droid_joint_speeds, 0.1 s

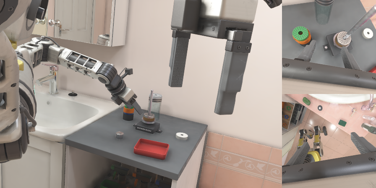R joints 5 134 23 96 -41 107 -159, 310 -347 364, 0 0 -100, 0 -100 0, 110. L joints 104 74 -112 118 47 -62 -106, 507 358 81, 66 18 -72, 27 -96 0, 66. Torso joints 370. Base. Camera 96 -659 453, 38 89 -27, 93 -36 11

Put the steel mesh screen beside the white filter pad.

[-0.02, 0.06, 0.04, -0.11, 0.04, 0.07, -0.04, 0.00, 0.25, -0.42, -0.30, -0.41, 0.14, 0.34, 0.03, 0.40, -0.033, 0.000, 0.000, 0.00]
